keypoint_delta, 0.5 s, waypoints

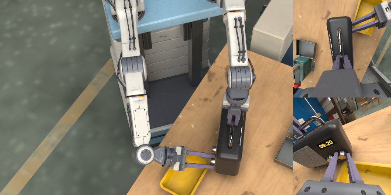R 105 1419 704, 93 36 4, -18 54 -82, 26. L 184 1303 792, 0 100 0, -98 0 20, 12. Camera 1480, -7 82 57, 100 8 0

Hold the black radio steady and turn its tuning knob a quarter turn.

R501501500501493509498504493 L500500500480500504519500496
